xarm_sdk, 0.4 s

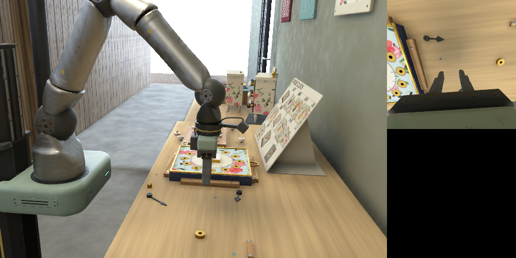R 484 -80 76, 0 0 -100, -1 -100 0, 37. Base. Camera 519 -937 453, -8 96 -28, 100 9 3
arm.set_servo_cartesian([483.8, -80.4, 76.0, -180.0, 0.2, -0.4])
arm.set_gripper_position(286)
base.move(0.0, 0.0, 0.0)

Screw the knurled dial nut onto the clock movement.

arm.set_servo_cartesian([482.1, -183.8, 62.1, -179.8, 0.1, 38.3])
base.move(0.0, -0.2, 0.0)
